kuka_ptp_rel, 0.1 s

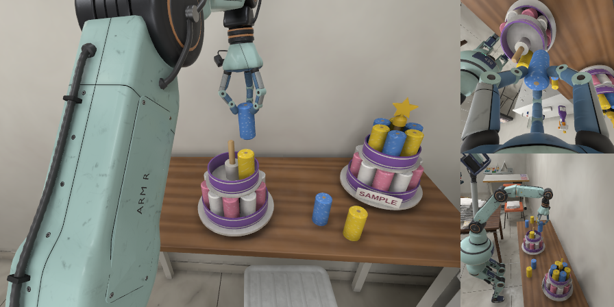R joints 12 26 59 -3 97 59, 501 -127 311, -19 -5 -98, 31 -95 -2, 36, tips 0 -26 146, 23 13 146, -22 13 146. Torso joints 251. Base. Camera -82 -164 559, 83 12 -55, 10 -99 -7

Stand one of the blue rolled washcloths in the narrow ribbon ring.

PTP_REL {A1 0.24, A2 -0.58, A3 1.24, A4 0.20, A5 -0.03, A6 0.96}
GRIP(21.4)
SET_index({index_x 1.0, index_y -0.8, index_z 1.1})
